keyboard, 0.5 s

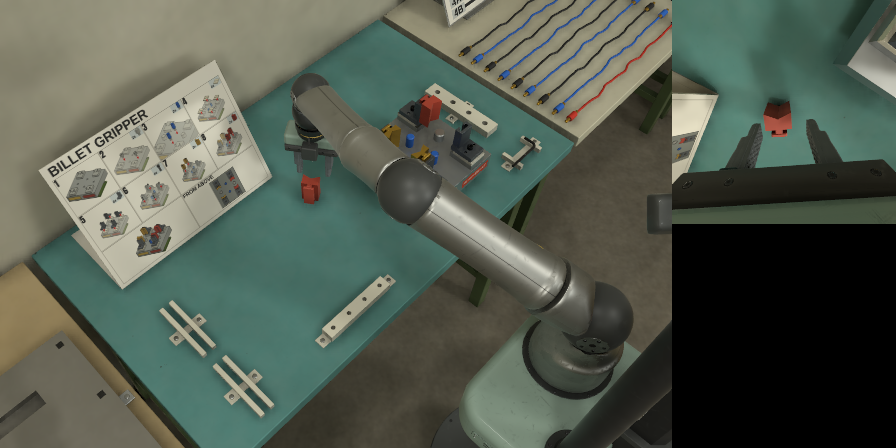R -46 1154 939, 0 100 0, 98 0 -18, 52. Base. Camera 1251, 0 82 57, 100 0 0

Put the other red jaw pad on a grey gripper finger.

> a7 f14 s3
